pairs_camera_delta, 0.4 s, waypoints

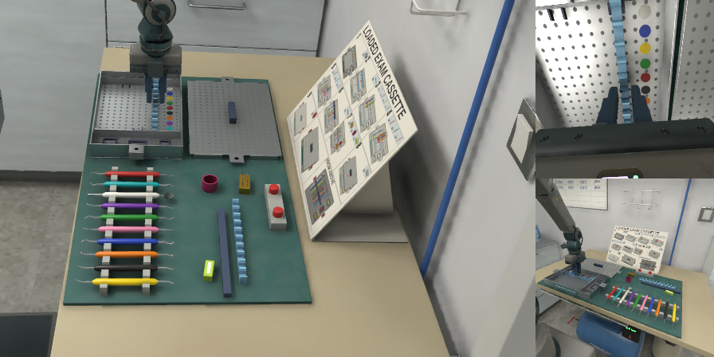R -254 -185 1679, -10 79 61, 99 1 14, 17. Base. Camera 949, 10 -79 -61

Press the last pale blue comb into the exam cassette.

position x=+38 y=+20 z=-73 | base forward=+0 left=+0 turn_left=+0.0
